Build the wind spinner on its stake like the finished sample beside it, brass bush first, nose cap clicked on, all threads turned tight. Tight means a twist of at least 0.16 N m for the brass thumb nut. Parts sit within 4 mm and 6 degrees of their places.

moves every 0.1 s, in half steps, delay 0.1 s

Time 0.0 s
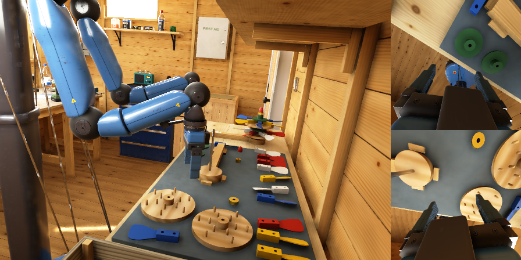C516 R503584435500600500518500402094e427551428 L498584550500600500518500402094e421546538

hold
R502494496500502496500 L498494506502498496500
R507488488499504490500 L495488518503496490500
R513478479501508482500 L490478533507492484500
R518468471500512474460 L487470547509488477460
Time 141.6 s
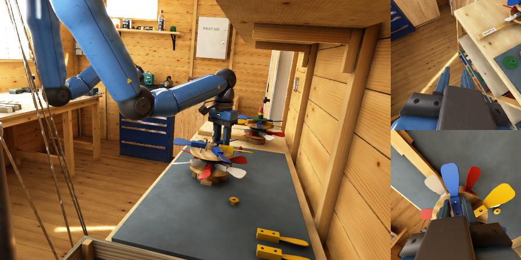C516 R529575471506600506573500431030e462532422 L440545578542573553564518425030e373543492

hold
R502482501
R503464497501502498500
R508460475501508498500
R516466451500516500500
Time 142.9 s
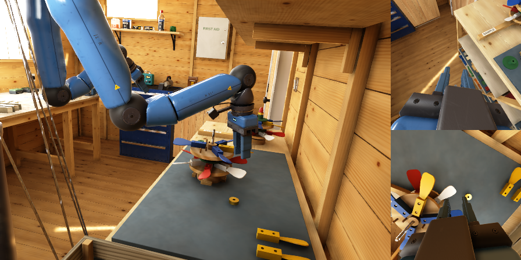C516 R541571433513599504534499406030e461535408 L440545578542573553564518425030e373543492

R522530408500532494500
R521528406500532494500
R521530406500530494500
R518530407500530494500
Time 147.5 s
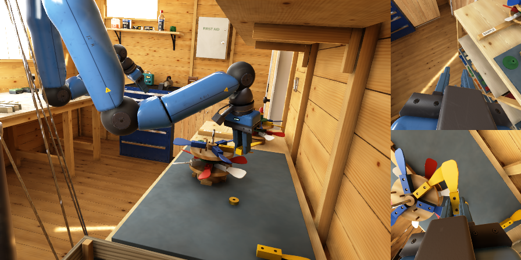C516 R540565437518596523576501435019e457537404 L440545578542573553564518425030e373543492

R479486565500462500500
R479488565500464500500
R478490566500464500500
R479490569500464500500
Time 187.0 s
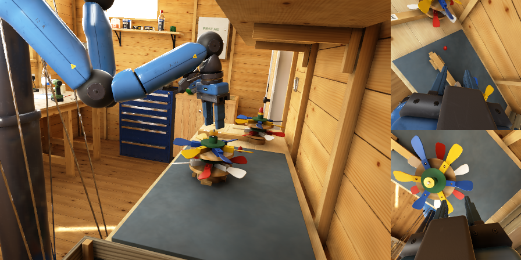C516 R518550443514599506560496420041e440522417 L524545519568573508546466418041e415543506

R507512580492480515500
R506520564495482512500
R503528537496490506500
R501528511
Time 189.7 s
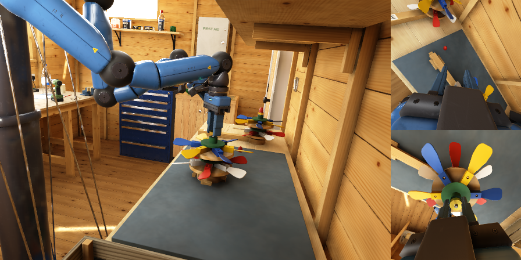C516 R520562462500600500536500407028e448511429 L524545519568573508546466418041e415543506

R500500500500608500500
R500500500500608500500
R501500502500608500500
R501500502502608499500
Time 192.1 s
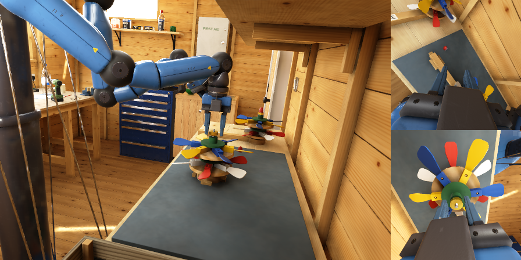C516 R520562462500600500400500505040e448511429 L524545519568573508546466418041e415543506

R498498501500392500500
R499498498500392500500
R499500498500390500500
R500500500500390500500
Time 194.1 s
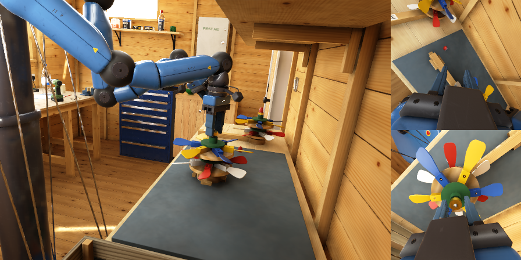C516 R520562462500600500556500583040e448511429 L524545519568573508546466418041e415543506

R500500500500392500500
R500500500500398500500
R500500500500436500500
R500500500500478500500
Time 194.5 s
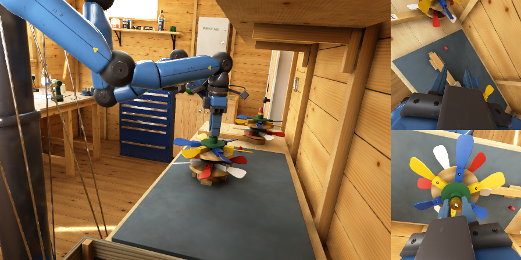C516 R520562462500600500484500599029e448511429 L524545519568573508546466418041e415543506

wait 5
R499500498
hold
hold
R499500498500546500500
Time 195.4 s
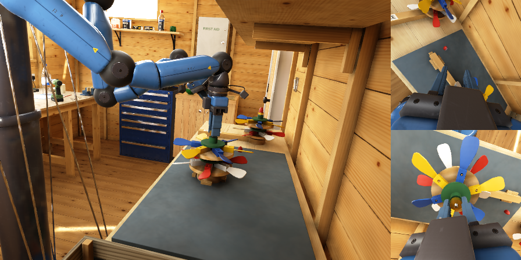C516 R520562462500600500480500598029e448511429 L524545519568573508546465418041e415543506

R499500498500592500500
R500500500500608500500
R500500500500610500500
R500500500500610500500
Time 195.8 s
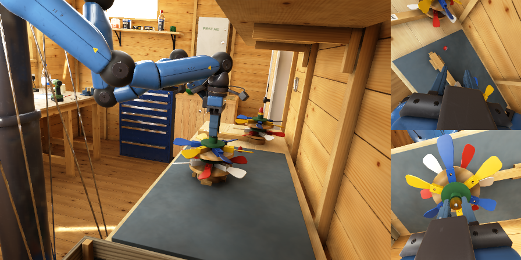C516 R520562462500600500534500594029e448511429 L524545519568573508546465418041e415543506

R500500500500608500500
R500500500500608500500
R500500500500610500500
R500500500500610500500
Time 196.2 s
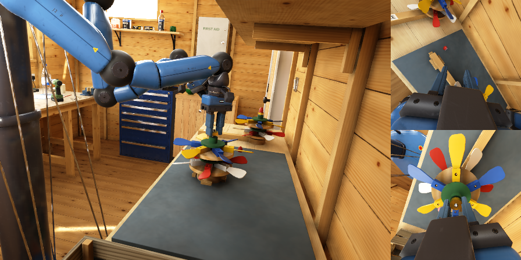C516 R520562462500600500592500538029e448511429 L524545519568573508546466418041e415543506

R500500500500610500500
R500500500500610500500
R500500500500608500500
R500500500500608500500
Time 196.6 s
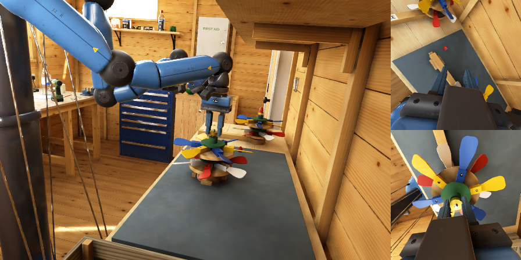C516 R520562462499600500590500457029e448511429 L524545519568573508546466418041e415543506

R500500500500610500500
R500502500500610500500
R502502499500610500500
R502502499500610500500
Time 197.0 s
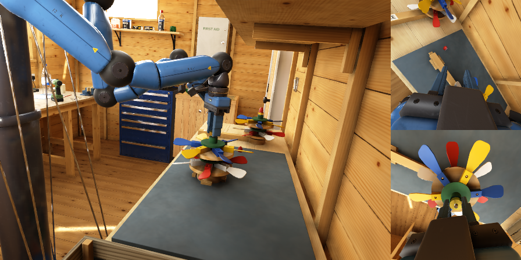C516 R520562462500600500529500404029e448511429 L524545519568573508546465418041e415543506

R502502499500608500500
R502502499500610500500
R502502499500610500500
R502502499500608500500
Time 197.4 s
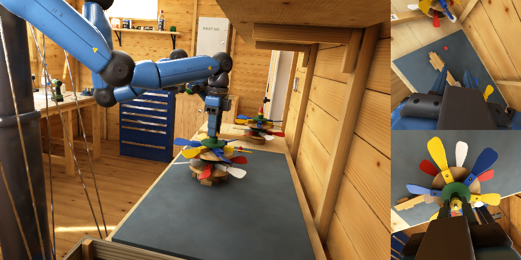C516 R520562462500600500449500414029e448511429 L524545519568573508546465418041e415543506

R499502498500610500500
R499502498500610500500
R501502497500610500500
R501502497500610500500
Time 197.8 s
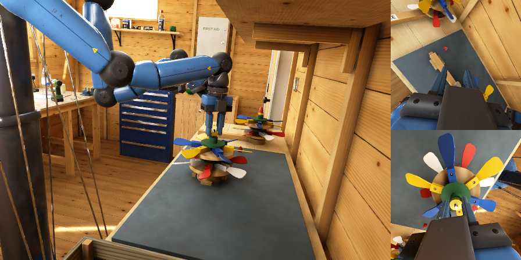C516 R520563462500600500402500480029e448512429 L524545519568573508546465418041e415543506

R499502498500608500500
R499502498500608500500
R499502498500602500511
R499502498500564500500
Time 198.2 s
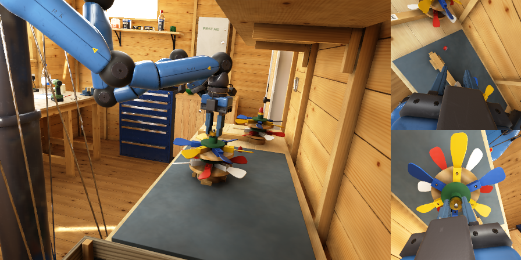C516 R520563462500600500419500559029e448512429 L524545519568573508546465418041e415543506

R499502498500522500500
hold
hold
hold
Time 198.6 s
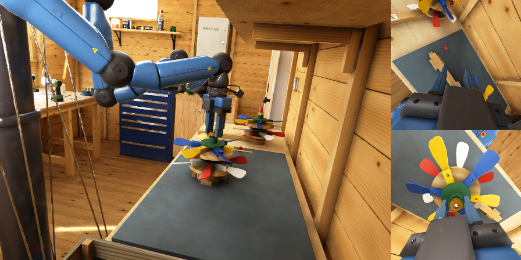C516 R520563462500600500439500579040e448512429 L524545519568573508546465418041e415543506

R500498500500492500500
R500498500500454500500
R500498500500412500500
R498500501500394500500
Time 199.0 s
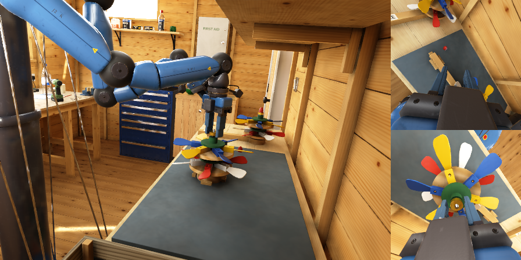C516 R520563462500600500428500569040e448512429 L524545519568573508546466418041e415543506

R500500500500392500500
R500500500500392500500
R500498500500390500500
R498498501500390500500
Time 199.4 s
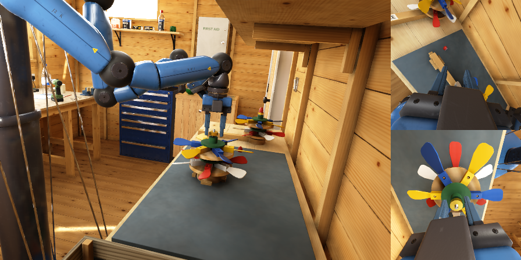C516 R520563462500600500400500495040e448512429 L524545519568573508546466418041e415543506

R498500501500392500500
R500500500500392500500
R500500500500390500500
R500498500500390500500
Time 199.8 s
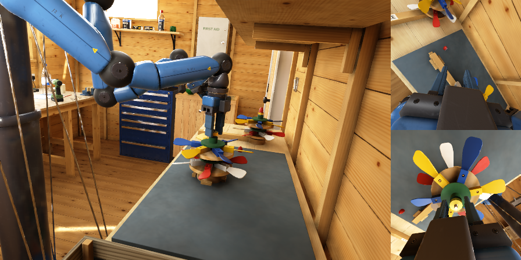C516 R520563462500600500437500423040e448512429 L524545519568573508546466418041e415543506

R500500500500392500500
R500500500500390500500
R500498500500390500500
R500498500500392500500
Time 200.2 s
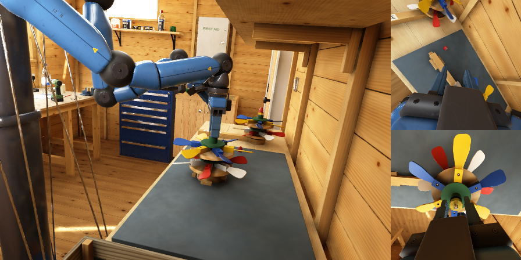C516 R520563462500600500515500401040e448511429 L524545519568573508546466418041e415543506

R499500498499392498500
R499500498499390498500
R498500501500392500500
R498498501500392500500
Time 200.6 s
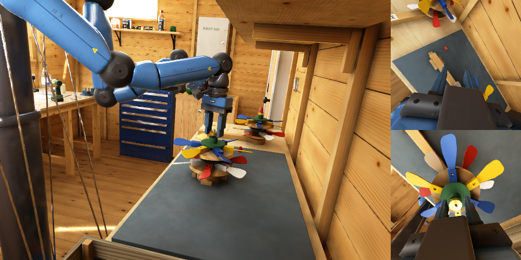C516 R520563462500600500583500445040e448512428 L524545519568573508546466418041e415543506

R500498500500390500500
R500500500500390500500
R500500500500392500500
R500500500499392498500
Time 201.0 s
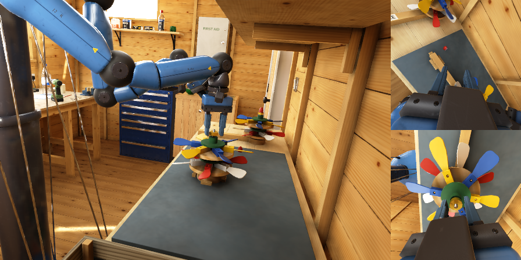C516 R520563462500600500597500525040e448511429 L524545519568573508546466418041e415543506

R500498500499392498500
R498498501500392500500
R500500500500390500460
R500500500500390500500
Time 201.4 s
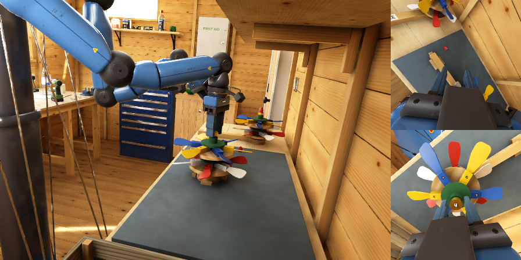C516 R520563462500600500548500588040e448511429 L524545519568573508546466418041e415543506

R499500498500398500500
R500498500500438500500
R500500500500478500500
hold
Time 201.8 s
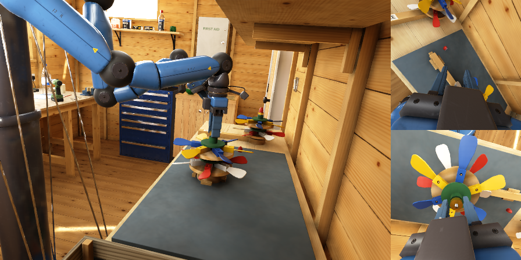C516 R520563462500600500481500598029e448511429 L524545519568573508546466418041e415543506

hold
hold
hold
R499500498500546500500
R499500498500594500500
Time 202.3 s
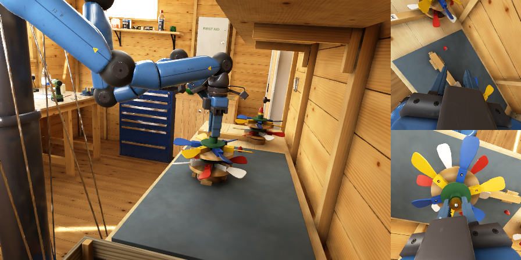C516 R520563462500600500484500599029e448511429 L524545519568573508546465418041e415543506

R499500498500608500500
R500500500500608500500
R500500500500610500500
R500500500500610500500
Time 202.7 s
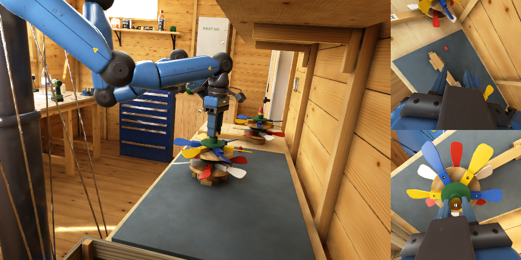C516 R520563462500600500561500579029e448511429 L524545519568573508546465418041e415543506

R500500500500610500500
R500500500500610500500
R500500500500610500500
R500500500500608500500
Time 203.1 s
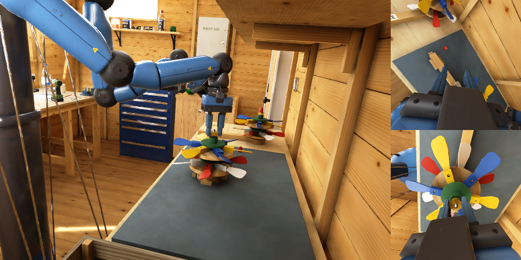C516 R520563462500600500600500508029e448511429 L524545519568573508546466418041e415543506

R500500500500608500500
R500500500500610500500
R500500500500610500500
R500500500500610500500
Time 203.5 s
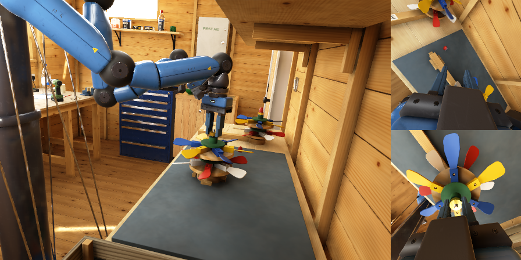C516 R520563462500600500573500432029e448511429 L524545519568573508546466418041e415543506

R500500500500610500500
R502500499500608500500
R502500499500608500500
R502500499500610500500
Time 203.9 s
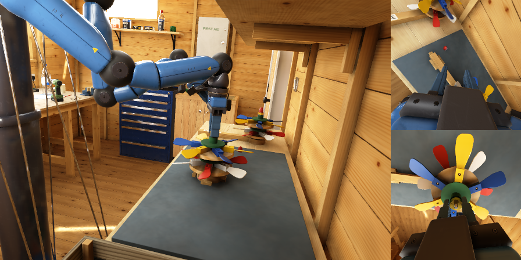C516 R520563462500600500499500400029e448511429 L524545519568573508546465418041e415543506

R500500500500610500500
R500500500500610500500
R502500499500608500500
R502500499500608500500
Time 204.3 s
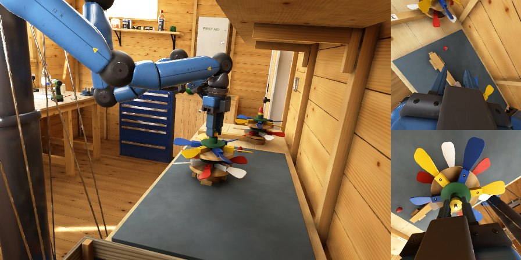C516 R520563462500600500425500434029e448511429 L524545519568573508546465418041e415543506

R499500498500610500500
R499500498499610498500
R499500498500610500500
R501500497500608500500
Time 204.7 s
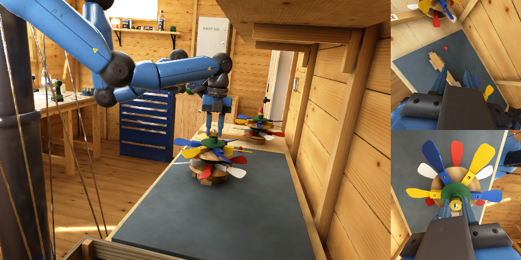C516 R520563462500600500401500511029e448512429 L524545519568573508546465418041e415543506

R499500498500608500500
R499500498500602500511
R499500498500564500500
R499500498500522500500
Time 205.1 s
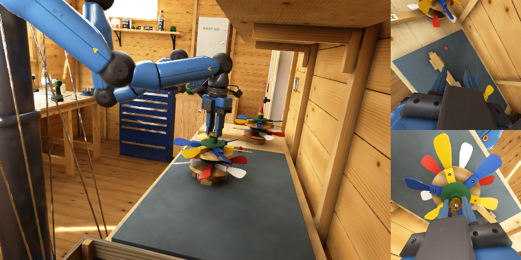C516 R520563462500600500436500577029e448511429 L524545519568573508546465418041e415543506

hold
hold
hold
R501500502500492500500
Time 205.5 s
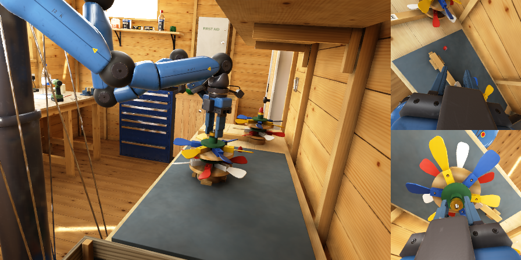C516 R520563461500600500439500579040e448512429 L524545519568573508546466418041e415543506

R501500502500454500500
R498498501500412500500
R498498501500394500500
R500500500500392500500
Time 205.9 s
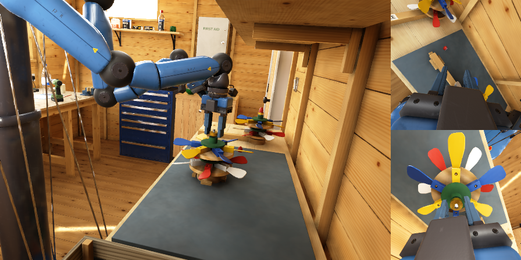C516 R520563462500600500411500545040e448511429 L524545519568573508546466418041e415543506

R500500500500392500500
R500498500500390500500
R500498500500390500500
R500500500500390500500
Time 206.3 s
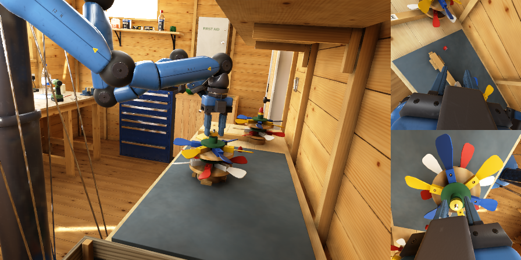C516 R520563462500600500407500464040e448511429 L524545519568573508546466418041e415543506

R499500498500392500500
R499500498500392500500
R500498500500392500500
R498500501500390500500
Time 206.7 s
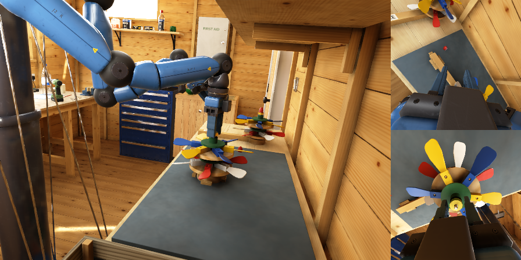C516 R520563462500600500464500407040e448511429 L524545519568573508546466418041e415543506

R498500501500390500500
R500500500500390500500
R500498500500392500500
R500498500500392500500
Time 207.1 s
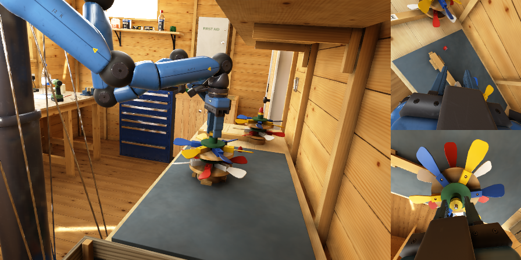C516 R520563462500600500545500411040e448511429 L524545519568573508546466418041e415543506

R500500500500390500500
R499500498500390500500
R499498498500392500500
R500498500499392498500
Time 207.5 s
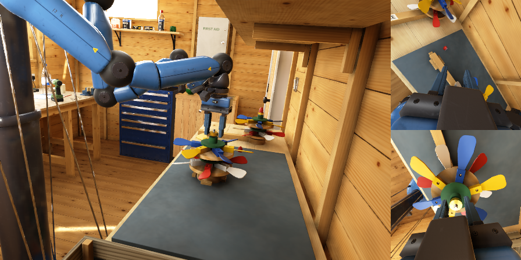C516 R520563462500600500596501473040e448511429 L524545519568573508546466418041e415543506

R500500500499390498500
R498500501500392500500
R498500501500392500500
R500500500500390500500
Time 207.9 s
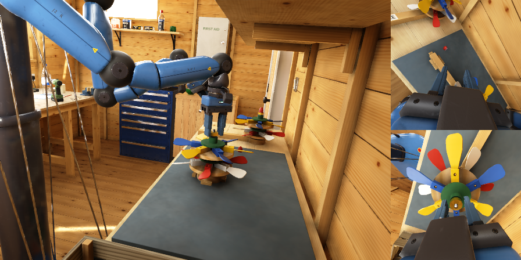C516 R520563462500600500585500553040e448511429 L524545519568573508546466418041e415543506

R500500500500390500500
R500498500500392500460
R500498500500392500500
R500498500500398500500
